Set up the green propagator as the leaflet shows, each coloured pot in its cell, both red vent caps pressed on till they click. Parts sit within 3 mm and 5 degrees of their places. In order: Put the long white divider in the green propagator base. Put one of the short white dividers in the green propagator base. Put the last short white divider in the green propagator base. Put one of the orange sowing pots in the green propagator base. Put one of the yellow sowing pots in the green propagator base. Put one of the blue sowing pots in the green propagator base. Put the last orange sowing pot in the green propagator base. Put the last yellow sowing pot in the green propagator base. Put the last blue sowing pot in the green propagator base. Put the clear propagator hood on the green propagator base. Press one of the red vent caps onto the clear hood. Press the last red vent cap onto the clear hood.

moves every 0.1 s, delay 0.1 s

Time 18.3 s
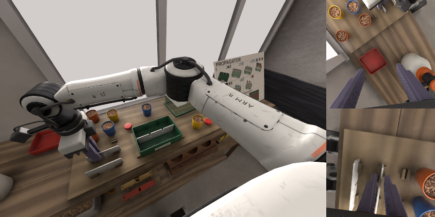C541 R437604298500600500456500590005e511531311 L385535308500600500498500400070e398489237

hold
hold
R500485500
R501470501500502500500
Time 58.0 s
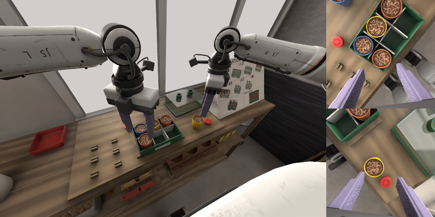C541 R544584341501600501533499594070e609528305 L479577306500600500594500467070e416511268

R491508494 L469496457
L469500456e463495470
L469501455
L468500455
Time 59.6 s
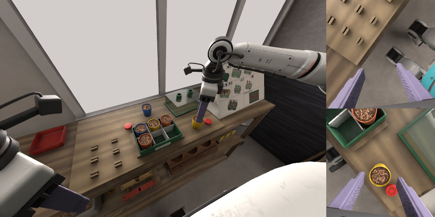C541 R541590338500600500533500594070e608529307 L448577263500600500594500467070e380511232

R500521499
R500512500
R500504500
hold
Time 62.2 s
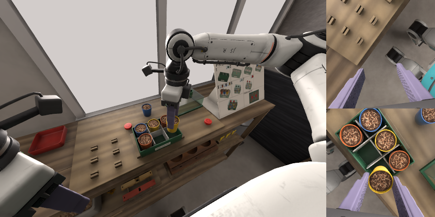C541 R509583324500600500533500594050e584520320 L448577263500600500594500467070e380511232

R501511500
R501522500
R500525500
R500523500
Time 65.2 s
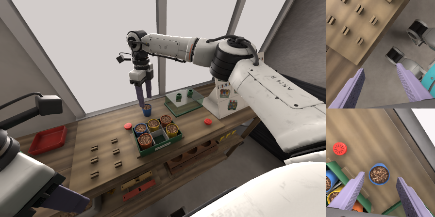C541 R478587361500600500533500594070e543524324 L448577263500600500594500467070e380512232

hold
R500511498
R500522496
R500525497
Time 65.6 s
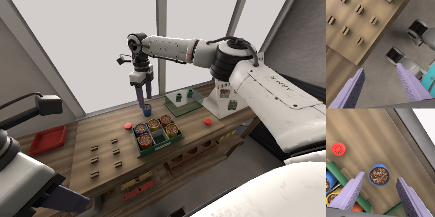C541 R478590361500600500533500594070e543524324 L448577263500600500594500467070e380512232

R500521499
R500512500
hold
hold
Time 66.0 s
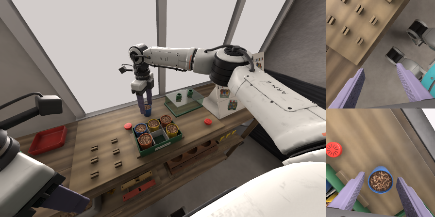C541 R478597360500600500533500594070e544528325 L448577263500600500594500467070e380512232

hold
R500500500500500500460
R500500500500500500460
R500500500500500500460
hold
R500500500500500500460
R500500500500500500460
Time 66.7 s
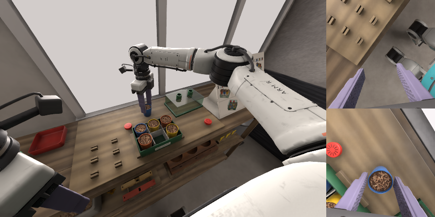C541 R478597360500600500533500594051e544528325 L448577263500600500594500467070e380512232

R500500500500500500490
R500500500500500500490
R500492500500500500490
R500479500
R500465499
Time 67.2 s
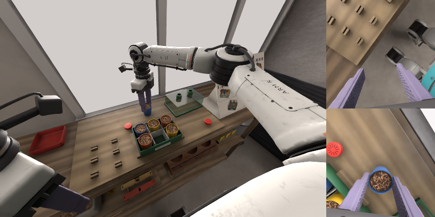C541 R478595360500600500533500594050e544528325 L448577263500600500594500467070e380512232

R500456498
R505461488
R512477471
R518491459
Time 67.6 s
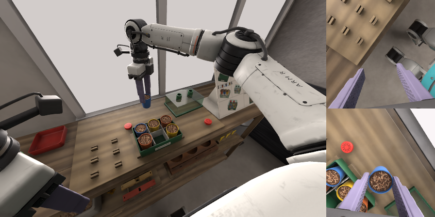C541 R479578356500600501533500594050e545520324 L448577263500600500594500467070e380512232

R520497455
R520500453e532493498
R519501452
R519501452
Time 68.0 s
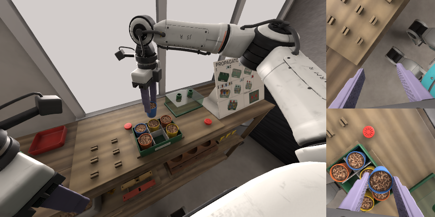C541 R488577337500600501533499594050e560517323 L448577263500600500594500467070e380512232

R520500453
R517506461
R510517475
R504518488
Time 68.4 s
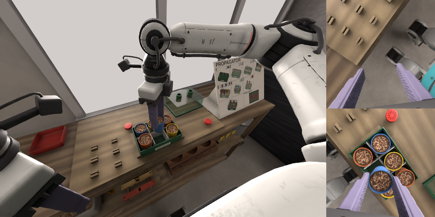C541 R495579319500600501533499595050e570516322 L448577263500600500594500467070e380512232

R502510496
R500502499
hold
hold
R500511500
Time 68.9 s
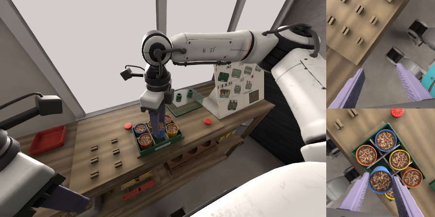C541 R496583317500600500533500594050e571518323 L448577263500600500594500467070e380512232

R500522500
R500525500
R500523500
R500518500
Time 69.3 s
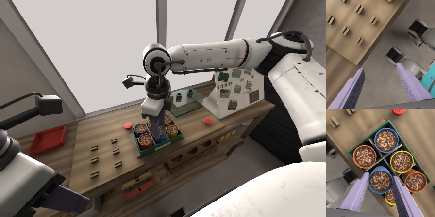C541 R496590317500600500533500594050e570521323 L448577263500600500594500467070e380512232

R500512500500500500520
hold
R500501500
hold
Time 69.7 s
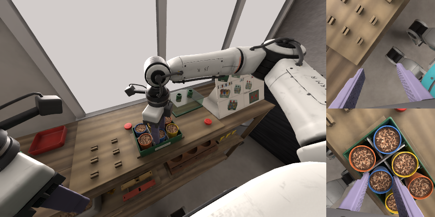C541 R496596317500600500533500594050e570524324 L448577263500600500594500467070e380512232

hold
hold
R500500500
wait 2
R500484500e501490498
R501467502500501500500e503481495
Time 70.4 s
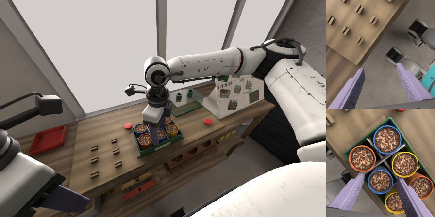C541 R496596317500600500533500595070e570524324 L448577263500600500594500467070e380512232

R505458509500503500500
R510459519500506500540
R517473532500511500540
R523489543500515500540
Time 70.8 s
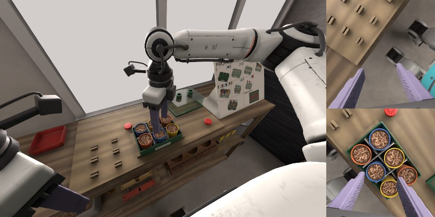C541 R498579321500600500537500593070e573516322 L448577263500600500594500467070e380511232

R527498548500517500540
R527500548500517500536
R526501549500517499500
R526501549501517499500
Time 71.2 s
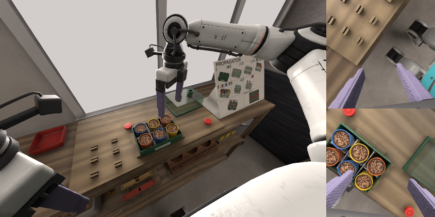C541 R509576341499600499559501581128e581518320 L448577263500600500594500467070e380511232

R526501549501517499500
R527500548501516500500e499500501
R526500548501516500500e495499502
R525501548501516500500e489500504
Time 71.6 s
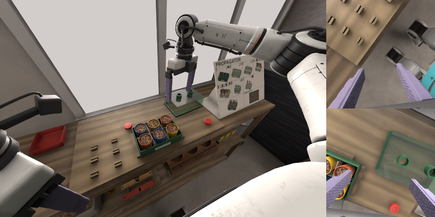C541 R520577362500600499577501564128e582520320 L448577263500600500594500467070e380511232

R521505541501514499500
R516507531502511499500
R508505517502506499500
R502502506
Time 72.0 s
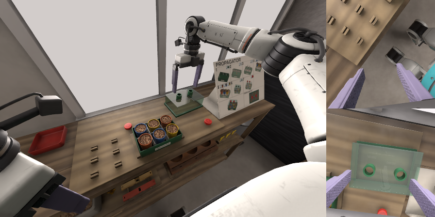C541 R530578380500600499589501546128e577521322 L448577263500600500594500467070e380512232

R500500501501500500500
hold
R500501500
R499510500500498500500
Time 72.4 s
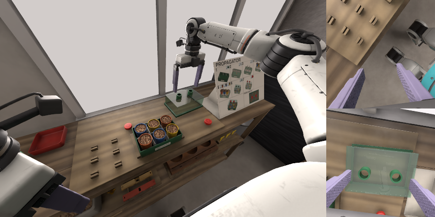C541 R531579381500600500590500544128e576521322 L448577263500600500594500467070e380512232

R500521499500496500500
R500525499500497500500
R500521500
R500512500
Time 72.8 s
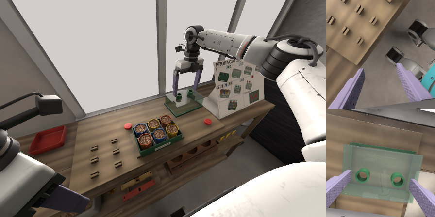C541 R531586381500600500588500548128e578524322 L448577263500600500594500467070e380512232

hold
R500500500
hold
R500500500500500500460
R500500500500500500460
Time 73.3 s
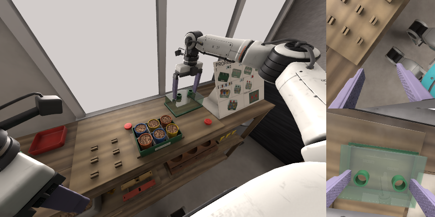C541 R531589381500600500588500548128e578526323 L448577263500600500594500467070e380512232

R500500500500500500460
R500500500500500500460
R500500500500500500490
R500500500500500500490
R500497500500500500490
R500484500
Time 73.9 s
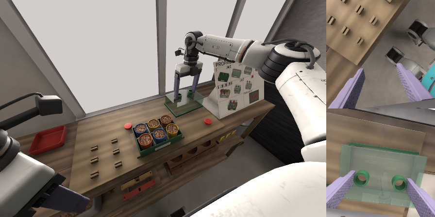C541 R531589381500600500588500548109e578526323 L448577263500600500594500467070e380512232

R499469499
R495458494
R490457486
R482470473
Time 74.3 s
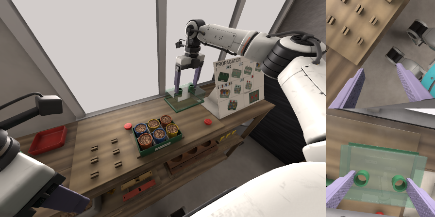C541 R530578380500600500588500548109e577521322 L448577263500600500594500467070e380512232

R475486462500501500500
R472496457
R470498455499501500500e502493497
R470500455
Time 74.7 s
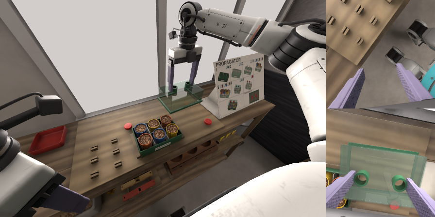C541 R520569365500600501588499547109e579517320 L448577263500600500594500467070e380512232

R470500455499501500500
R470500455
R470500455499501501500
R470500455499502501500
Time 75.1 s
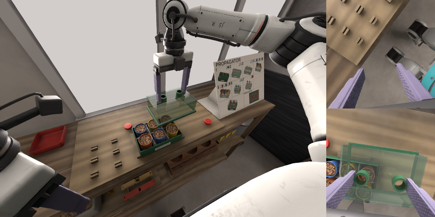C541 R507569346500600501589499546109e577514320 L448577263500600500594500467070e380512232

R471501457
R476504464e481493501
R482507473499500500500e486494500
R491506485
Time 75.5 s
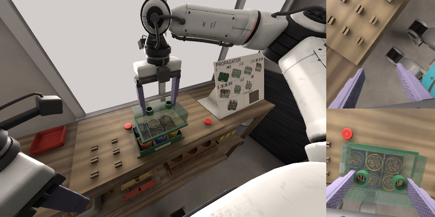C541 R495570328500600501590500544109e569511321 L448577263500600500594500467070e380512232

hold
R500500500
hold
R500501500
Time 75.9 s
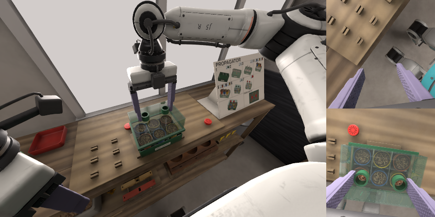C541 R492572324500600500590500544109e567510321 L448577263500600500594500467070e380512232

R500508500500501500500
R500515501
R500515501
R500512500
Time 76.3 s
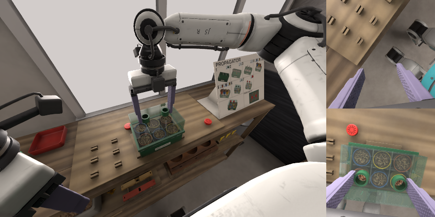C541 R492575324500600500590500543109e567512321 L448577263500600500594500467070e380512232

R500509499
R500508500500500500519
hold
hold
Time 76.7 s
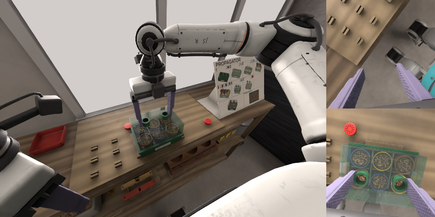C541 R492580324500600500590500543109e568514322 L448577263500600500594500467070e380512232

R500502500
hold
hold
hold
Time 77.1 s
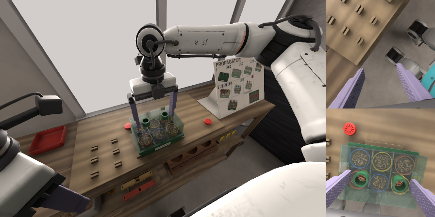C541 R492580324500600500590500543128e568514322 L448577263500600500594500467070e380512232

R499486500
R496473502500497500500
R482476506500488500500
R466487511500479500460
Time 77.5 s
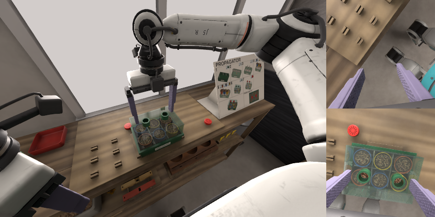C541 R491573325500600500588500547128e567512321 L448577263500600500594500467070e380512232

R459496514500474500460
R457499515501473500460
R458501515501473500500
R458503515501473501460
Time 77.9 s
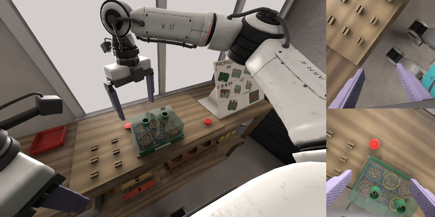C541 R473571330501600499564500577115e549512322 L448577263500600500594500467070e380511232

R461514514501475501460
R467526511501479501468
R480539507501488501500
R492545504501496501500
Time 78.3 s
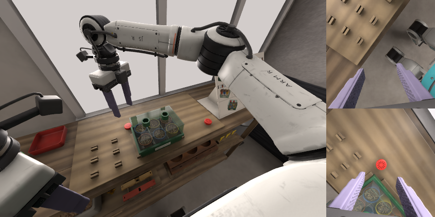C541 R458579335501600499535500594058e532518319 L448577263500600500594500467070e380511232

R499542502
R500533501
R500519500
hold
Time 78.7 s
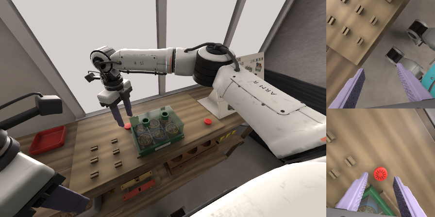C541 R457595336500600500533500594056e530526321 L448577263500600500594500467070e380512232

hold
hold
R500512500
R500524499
R501527500
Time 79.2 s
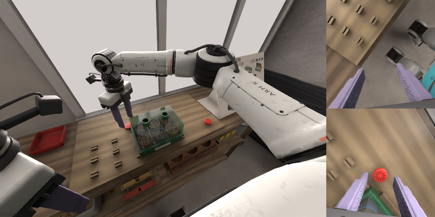C541 R457598336500600500533500594056e531528321 L448577263500600500594500467070e380512232

R500522500
R500512500
R500504500
hold
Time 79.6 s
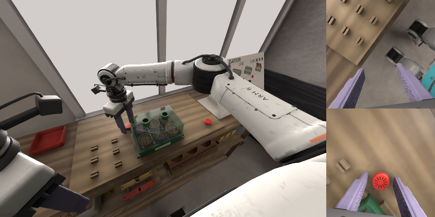C541 R457607336500600500533500594056e531533322 L448577263500600500594500467070e380512232

R500500500
R500500500500499500460
R500500500500499500460
R500500500500500500460
hold
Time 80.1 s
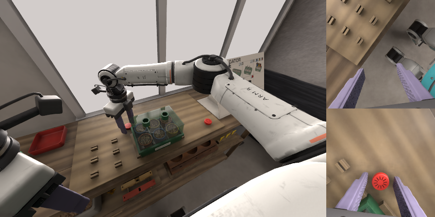C541 R457607336500600500533500595056e531533322 L448577263500600500594500467070e380512232

hold
R500500500500500500460
hold
hold
R500497500
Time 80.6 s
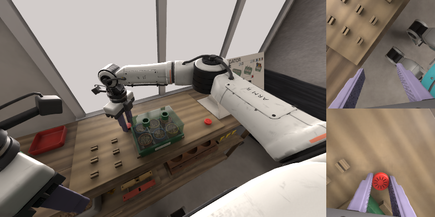C541 R457607336500600500533500594034e531533322 L448577263500600500594500467070e380512232

R500485500
R500471500
R500459500
R500452500e498474495
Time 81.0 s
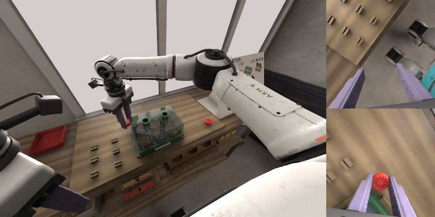C541 R457598336500600500533500594034e531530322 L448577263500600500594500467070e380512232

R500449500e497472493
R501450499
R505451497
R511455493
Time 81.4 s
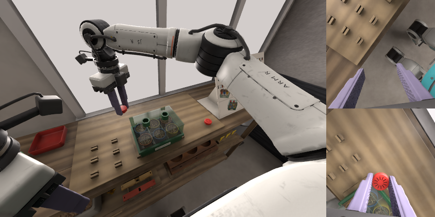C541 R457576336500600500533500594034e531518319 L448577263500600500594500467070e380512232

R524469485
R536485477
R543495474
R543499474
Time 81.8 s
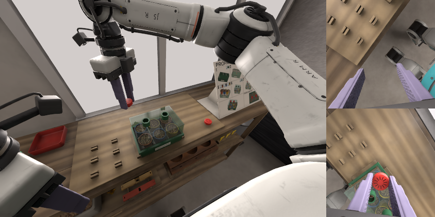C541 R469565328499600501533499594034e541511320 L448577263500600500594500467070e380512232

R536505477
R526508483
R514506491
hold
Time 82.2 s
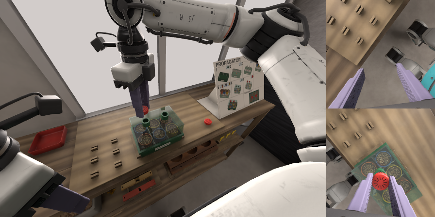C541 R483566320499600501533499594034e557511322 L448577263500600500594500467070e380512232

hold
hold
R499510500
R499519500
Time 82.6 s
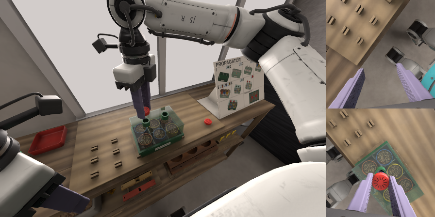C541 R483567319500600500533500594034e558511322 L448577263500600500594500467070e380512232

R500519500
R500515500
R500512500
R500510500
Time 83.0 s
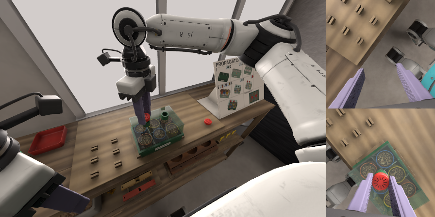C541 R483575319500600500533500594034e558515323 L448577263500600500594500467070e380512232

R500508500
R500508500
hold
R500507500
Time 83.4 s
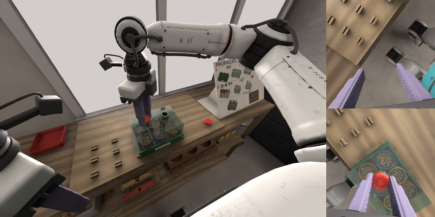C541 R483577320499600500533500594034e558516324 L448577263500600500594500467070e380512232

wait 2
R500502500
R500498500
R500497500
hold
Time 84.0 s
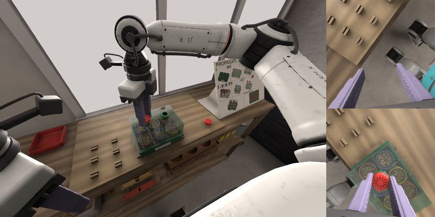C541 R483577319500600500533500594034e558516323 L448577263500600500594500467070e380512232

hold
hold
R499500500
R499502500500500500522e500497499
R500502501
